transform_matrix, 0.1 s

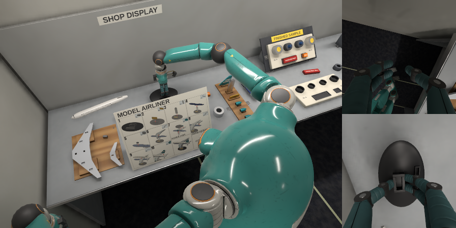R 599 -191 49, -3 1 -100, -84 54 3, 18, tips 0 -18 145, 12 18 146, -12 17 146. L 359 575 102, -5 2 -100, 94 -33 -6, 25, tips 0 22 145, 12 -21 147, -12 -21 147. Base. Camera -3 392 930, 41 -44 -80, -76 -65 -3
right matrix: -0.539 -0.842 -0.026 0.599 -0.843 0.538 0.013 -0.191 0.003 0.029 -1.000 0.049; gripper: 0.018; thumb: 0.000 -0.018 0.145; index: 0.012 0.018 0.146; middle: -0.012 0.017 0.146
left matrix: 0.333 0.941 -0.052 0.359 0.943 -0.332 0.022 0.575 0.003 -0.057 -0.998 0.102; gripper: 0.025; thumb: 0.000 0.022 0.145; index: 0.012 -0.021 0.147; middle: -0.012 -0.021 0.147
base: 0.000 0.000 0.000

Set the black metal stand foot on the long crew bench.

right matrix: -0.524 -0.851 -0.026 0.593 -0.852 0.524 0.013 -0.193 0.003 0.029 -1.000 0.053; gripper: 0.003; thumb: 0.000 0.016 0.125; index: 0.012 -0.011 0.133; middle: -0.012 -0.012 0.131
left matrix: 0.333 0.941 -0.052 0.359 0.943 -0.333 0.022 0.575 0.003 -0.057 -0.998 0.102; thumb: 0.000 0.022 0.146
